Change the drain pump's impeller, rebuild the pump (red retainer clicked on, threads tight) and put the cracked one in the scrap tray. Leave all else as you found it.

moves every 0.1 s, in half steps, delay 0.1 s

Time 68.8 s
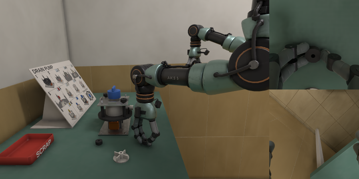C514 R585543515500600500428500431126t500425646i512574647m488574647e638506460 L506582394499600500568500426016t500517645i512484646m488484646e561511337

hold
Lt500492497i500506498m500506498
Lt500501500i500501500m500501500
Lt500502500i500499500m500498500
Lt500502500i500497500m500497500
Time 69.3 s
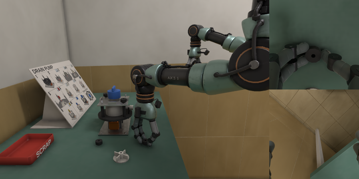C514 R585543515500600500428500431126t500425646i512574647m488574647e638506460 L506582394499600500568500426018t500519645i512483646m488484646e561511337

Lt500502500i500497500m500497500
hold
Li500498500m500498500
Lm500498500
L500496500
L500490500i500499500
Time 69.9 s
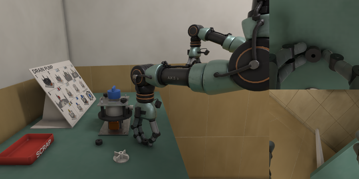C514 R585543515500600500428500431126t500425646i512574647m488574647e638506460 L506582394499600500568500426025t500522645i512480646m488480646e561511337

L501474498t500501500
L503452499
L503430499500482500500
L501414498500450500500
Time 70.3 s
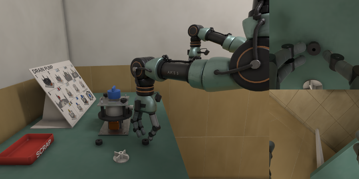C514 R585543515500600500428500431126t500425646i512574647m488574647e638506460 L506575394499600500569501428026t500522645i512479647m488479646e561511336

L499404497500426500500
L499406502500418500500
L492418514500420500500
L478434529500424500500
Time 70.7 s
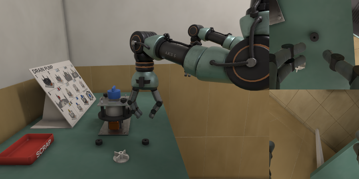C514 R585543515500600500428500431126t500425646i512574647m488574647e638506460 L505555395499600500597501474026t500522645i512479647m488479646e558511335

L463456548499424497500
L453474565499420497500
L446482575500414500500
L448484573500416500500
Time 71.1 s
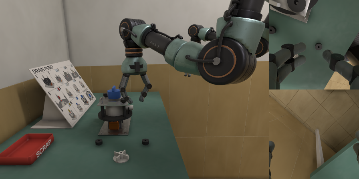C514 R585543515500600500428500431126t500425646i512574647m488574647e638506460 L496546407500600499594500534026t500522645i512479647m488479646e549511348

L454490563500434500500
L463504548501466503500
L478520531501490503500
L490532513
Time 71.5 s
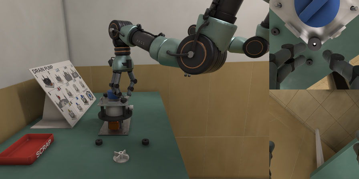C514 R585543515500600500428500431126t500425646i512574647m488574647e638506459 L487546420500600499574501568026t500522645i512479647m488479646e541507364

L499528502502500501500
hold
hold
L501500498i500498501
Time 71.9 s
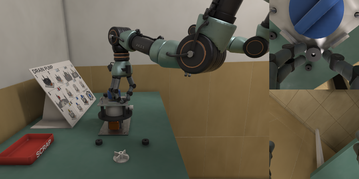C514 R585543515500600500428500431126t500425646i512574647m488574647e639506459 L486551421500600499573501568026t500522645i512480646m488479646e541507365

hold
Lt500495500i500504500m500504500
Li500504500
Lt500495500i500504500m500504500
Lt500501500i500499500m500504500
Lt500499500i500501500m500501500
